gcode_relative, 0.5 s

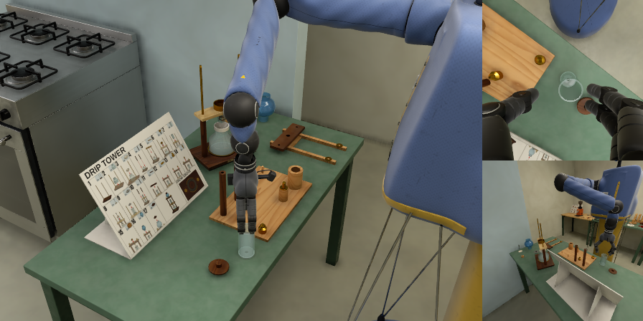R 533 156 135, -1 -2 -100, -49 87 -1, 80, tips 0 -52 176, 15 50 178, -15 51 178. Base. Camera 11 1191 1136, 38 -73 -57, -89 -46 0

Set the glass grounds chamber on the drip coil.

G91 G1 X-5.1 Y8.4 Z-6.0 A0.0 B0.0 C0.0 S80.7
